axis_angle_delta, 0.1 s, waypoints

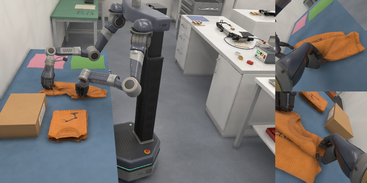R 585 -83 833, 1 0 -100, 35 94 0, 33, tips 15 23 124, 21 71 125, 4 71 126, -12 71 122, -27 74 109. L 393 71 818, 0 0 -100, 1 100 0, 0, tips 14 -45 121, 17 -59 125, 5 -55 124, -12 -52 122, -27 -54 109. Base. Camera 691 1473 1727, -38 -77 -52, -91 40 7

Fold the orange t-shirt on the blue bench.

right position: 0.0 0.0 -0.6; rotation: 0.47 0.87 0.14 0.6; gripper: 3.3; thumb: 0.0 0.0 0.1; index: 0.0 0.0 0.1; middle: 0.0 0.0 0.0; ring: 0.0 0.0 0.0; little: -0.1 -0.1 0.0
left position: 0.0 0.0 0.0; rotation: 0.58 -0.30 0.76 0.1; thumb: 0.7 -3.0 -1.8; index: 0.4 2.3 -1.0; middle: 0.0 0.8 -0.4; little: 0.0 0.0 0.0
base: 0.0 0.0 0.0
